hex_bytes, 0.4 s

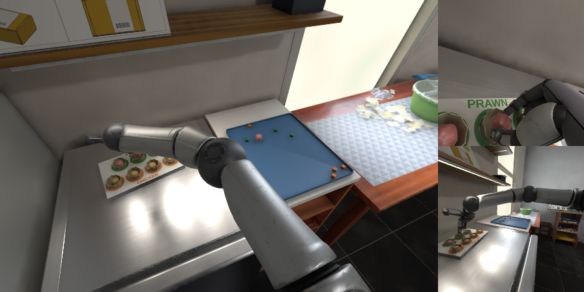R -281 514 486, -25 97 6, 23 0 97, 11, tips 13 23 104, 13 56 105, 5 37 59, -9 34 52. Base. Camera 562, 0 71 71, 100 0 0

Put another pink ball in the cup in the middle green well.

800801808800800800FFF800800800800800800800800800800800800800800800
